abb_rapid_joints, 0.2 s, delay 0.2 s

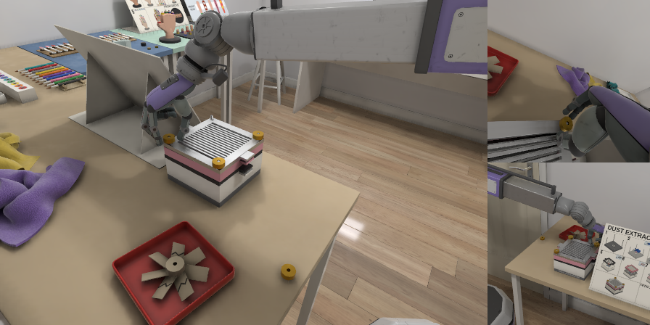R joints -2 81 227 32 -59 -61, 807 114 877, 0 -1 -100, 63 78 -1, 31, tips 15 24 122, 24 70 123, 6 70 123, -9 31 78, -19 32 70. Torso joints 695. Base. Camera 391 517 1216, 40 -71 -58, -85 -52 5
MoveAbsJ [-1.6,80.7,227.4,31.6,-59.0,-60.6], vmax, fine, tool0;
g_MoveTo 30.8;
Set_thumb [15.2,24.4,121.8];
Set_index [23.8,70.2,123.2];
Set_middle [6.4,70.4,123.0];
Set_ring [-8.7,31.0,77.5];
Set_little [-18.6,32.1,70.3];
Set_torso [694.6];
Set_base [0.0,0.0,0.0];

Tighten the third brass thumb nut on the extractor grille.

MoveAbsJ [-0.9,80.7,238.4,34.3,-62.6,-67.4], vmax, fine, tool0;
g_MoveTo 31.4;
Set_thumb [15.4,24.4,121.8];
Set_index [23.8,70.1,123.2];
Set_middle [6.4,70.4,122.9];
Set_ring [-9.0,31.2,77.6];
Set_little [-17.8,31.8,70.2];
